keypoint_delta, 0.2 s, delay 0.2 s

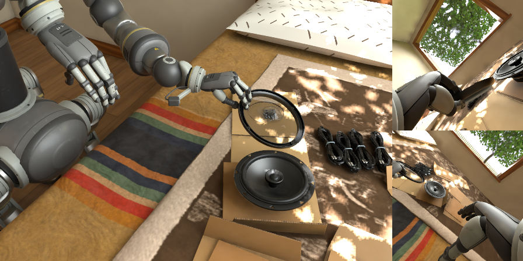R -184 346 518, 0 100 0, 87 0 -49, 81, tips 13 -10 103, 18 89 104, 3 90 105, -11 90 102, -24 88 86. L 108 526 703, 68 71 -19, -68 71 19, 1, tips 12 -31 103, 19 -44 105, 5 -45 104, -9 -36 48, -18 -34 44. Camera 629, -1 65 76, 100 1 0

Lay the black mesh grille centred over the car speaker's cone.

R500500500 L499486502504496498498503500t503482493i498512496m500509496r500499499l500499499
